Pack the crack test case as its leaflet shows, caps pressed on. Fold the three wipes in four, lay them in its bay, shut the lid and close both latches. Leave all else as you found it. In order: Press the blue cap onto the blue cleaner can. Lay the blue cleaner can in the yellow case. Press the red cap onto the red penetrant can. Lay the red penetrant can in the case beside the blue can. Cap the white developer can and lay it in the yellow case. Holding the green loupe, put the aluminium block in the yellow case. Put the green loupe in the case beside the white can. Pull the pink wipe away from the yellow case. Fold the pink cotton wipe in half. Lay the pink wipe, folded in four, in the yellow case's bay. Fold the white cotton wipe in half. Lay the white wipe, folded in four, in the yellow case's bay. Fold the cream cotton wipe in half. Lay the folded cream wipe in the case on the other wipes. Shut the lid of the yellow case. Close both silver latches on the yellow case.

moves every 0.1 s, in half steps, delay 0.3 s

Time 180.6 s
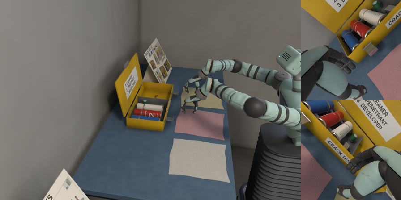C530 R575703636500600500402500518034t512516604i518563605m504563605e654676681 L564703577500600500598500482036t513485605i518436606m504436606e625653506

B489500500
hold
hold
hold
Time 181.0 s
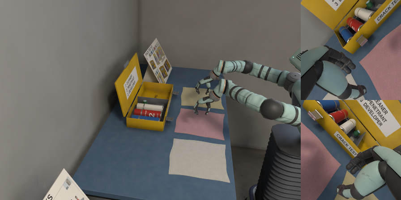C530 R587703634500600500402500518034t512516604i518563605m504563605e664676679 L577703575500600500598500482036t513485605i518436606m504436606e635654505

hold
hold
hold
hold
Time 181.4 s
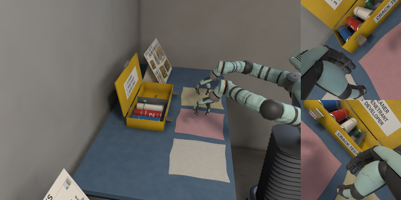C530 R586703634500600500402500518034t512516604i518563605m504563605e664676679 L575704575501600500598500482036t513485605i518436606m504436606e635653504

hold
R496502500t500499500i500501500 L496502500
R492506502 L490506503
R484516504 L479514504
